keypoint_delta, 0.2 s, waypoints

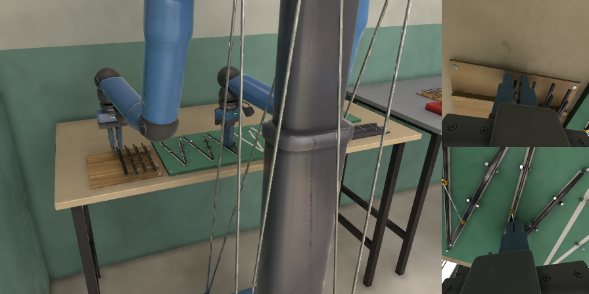R 27 529 1158, 0 100 0, 54 0 84, 0. L -349 529 1128, 0 100 0, 93 0 37, 13. Base. Camera 547, 0 43 90, 100 0 0

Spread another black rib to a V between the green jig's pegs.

R500499500492501487508501512 L500500500488501495512501505
